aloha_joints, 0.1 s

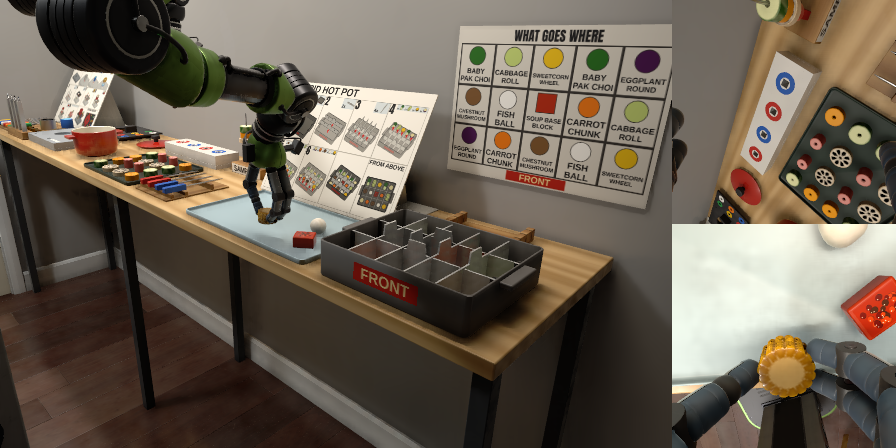R joints 2 -9 89 41 -74 93, 413 -163 62, 1 1 -100, -26 -97 -1, 30, tips 0 -24 145, 12 23 147, -12 24 147. L joints 5 30 70 -4 -108 -1, 706 294 252, 53 10 -84, -84 -5 -54, 126, tips 0 75 145, 12 -74 147, -12 -74 147. Torso joints 816. Base. Camera -323 -709 369, 83 44 -35, 48 -88 1
[0.095, 0.530, 1.225, -0.061, -1.881, -0.014, 1.00, 0.000, 0.075, 0.145, 0.012, -0.074, 0.147, -0.012, -0.074, 0.147, 0.040, -0.154, 1.550, 0.719, -1.288, 1.621, 0.24, 0.000, -0.024, 0.145, 0.012, 0.023, 0.147, -0.012, 0.024, 0.147, 0.816, 0.000, 0.000, 0.000]

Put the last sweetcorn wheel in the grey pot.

[0.095, 0.531, 1.223, -0.062, -1.880, -0.014, 1.00, 0.000, 0.075, 0.145, 0.012, -0.074, 0.147, -0.012, -0.074, 0.147, 0.199, -0.136, 1.657, 0.707, -1.483, 1.592, 0.12, 0.000, -0.018, 0.143, 0.012, 0.017, 0.146, -0.012, 0.018, 0.146, 0.816, 0.000, 0.000, 0.000]
